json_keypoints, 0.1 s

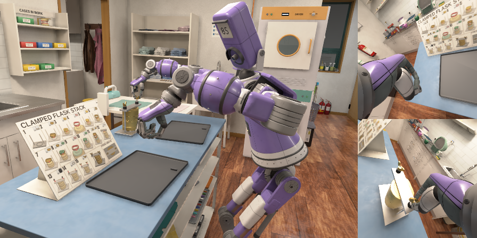R 648 -447 212, 0 0 -100, 91 41 0, 5, tips 16 31 124, 17 59 125, 7 45 63, -11 43 56. L 468 392 244, 0 0 -100, -98 -21 0, 0, tips 17 -39 106, 19 -51 108, 7 -43 68, -10 -41 61. Base. Camera 386 1146 536, -1 -96 -28, -100 0 4
{"right": {"points": [647.9, -447.5, 332.2, 636.0, -452.1, 212.2, 659.1, -441.8, 212.2], "thumb": [16.0, 31.3, 124.2], "index": [16.8, 58.7, 125.3], "middle": [6.6, 44.6, 62.5], "ring": [-10.7, 42.9, 55.6]}, "left": {"points": [467.9, 391.8, 363.7, 457.9, 389.9, 243.8, 477.5, 394.0, 243.7], "thumb": [17.3, -39.2, 105.7], "index": [19.2, -50.9, 107.6], "middle": [6.7, -43.4, 68.1], "ring": [-9.8, -41.2, 60.8]}, "base": [0.0, 0.0, 0.000]}

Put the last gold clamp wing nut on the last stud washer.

{"right": {"points": [647.2, -446.7, 331.9, 638.1, -451.2, 212.0, 656.3, -443.0, 211.9], "thumb": [17.4, 45.9, 119.9], "index": [18.5, 45.4, 120.5], "middle": [6.5, 44.9, 63.3]}, "left": {"points": [467.5, 391.9, 363.9, 457.6, 390.0, 243.9, 477.2, 394.2, 243.9], "thumb": [17.6, -40.7, 104.9], "index": [20.0, -49.2, 106.2], "middle": [6.6, -43.4, 68.8], "ring": [-9.8, -41.2, 61.5]}, "base": [0.0, -0.1, 0.000]}
